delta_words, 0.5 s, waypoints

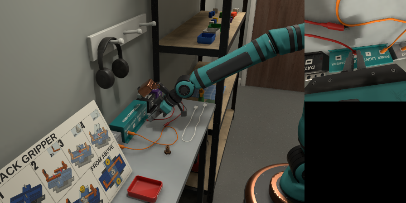R -26 632 1076, -68 73 10, -15 0 -99, 10. Camera 682, -1 45 89, 100 3 0

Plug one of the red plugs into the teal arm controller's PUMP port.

R left 5 down 4 away 1 tipaway 1 cw 11 tipleft 6 close 10
